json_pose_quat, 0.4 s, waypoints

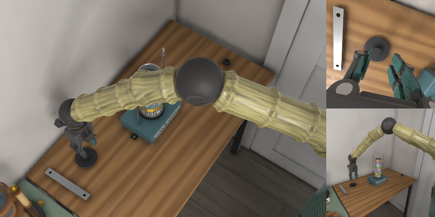R 916 -126 91, 0 -1 -100, -29 -96 1, 46. Camera 444 425 1458, 16 -49 -86, -95 -32 0
{"arm": {"position": [0.916, -0.126, 0.091], "rotation": [0.005, 0.989, -0.148, -0.001], "gripper": 0.046}}

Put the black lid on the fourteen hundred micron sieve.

{"arm": {"position": [0.920, -0.114, 0.061], "rotation": [0.003, 0.989, -0.148, 0.002]}}
